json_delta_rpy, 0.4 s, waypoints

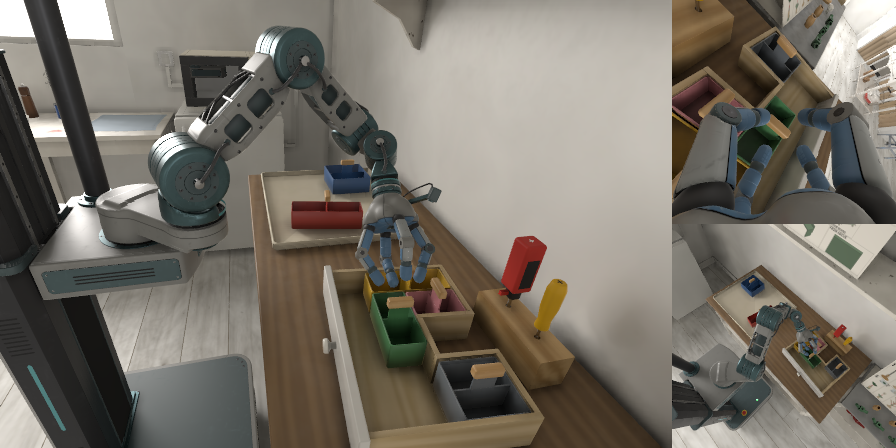R 542 -245 146, -6 -73 -68, -100 9 -1, 57, tips 0 -38 158, 38 0 157, 0 38 158, -38 0 157. Base. Camera 267 -742 562, 25 84 -49, 97 -26 5

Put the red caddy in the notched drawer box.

{"arm": {"position": {"x": -9.9, "y": 136.8, "z": 44.0}, "rotation": {"roll": -1.6, "pitch": 0.2, "yaw": 26.9}, "grip": 0.35, "thumb": {"thumb_x": 0.0, "thumb_y": -0.4, "thumb_z": 0.0}, "index": {"index_x": 0.7, "index_y": 0.0, "index_z": -0.1}, "middle": {"middle_x": 0.0, "middle_y": 0.4, "middle_z": 0.1}, "ring": {"ring_x": 0.0, "ring_y": 0.0, "ring_z": 0.1}}}
